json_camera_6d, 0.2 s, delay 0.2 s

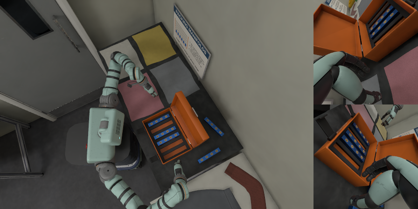R 134 365 1091, 32 27 91, -19 -92 34, 44, tips 13 11 105, 18 68 105, 3 68 106. L -32 -78 1284, 19 20 96, -72 -63 28, 43, tips 12 -11 104, 18 -67 105, 4 -67 105. Base. Camera 1319, -7 -33 -94
{"right": {"position": [0.134, 0.365, 1.091], "rotation": [-0.927, 0.286, 0.244, -0.194, -0.920, 0.340], "gripper": 0.044, "thumb": [0.013, 0.011, 0.105], "index": [0.018, 0.068, 0.105], "middle": [0.003, 0.068, 0.106]}, "left": {"position": [-0.032, -0.078, 1.284], "rotation": [-0.661, 0.750, -0.023, -0.725, -0.630, 0.279], "gripper": 0.043, "thumb": [0.012, -0.011, 0.104], "index": [0.018, -0.067, 0.105], "middle": [0.004, -0.067, 0.105]}, "base": [0.000, 0.000, 0.000]}

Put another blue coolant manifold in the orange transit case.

{"right": {"position": [0.133, 0.363, 1.091], "rotation": [-0.927, 0.286, 0.243, -0.194, -0.919, 0.342], "gripper": 0.043, "thumb": [0.013, 0.011, 0.105], "index": [0.018, 0.068, 0.105], "middle": [0.003, 0.068, 0.106]}, "left": {"position": [-0.033, -0.080, 1.286], "rotation": [-0.661, 0.750, -0.025, -0.725, -0.629, 0.281], "gripper": 0.044, "thumb": [0.012, -0.011, 0.104], "index": [0.018, -0.068, 0.105], "middle": [0.004, -0.067, 0.105]}, "base": [0.011, -0.032, 0.056]}
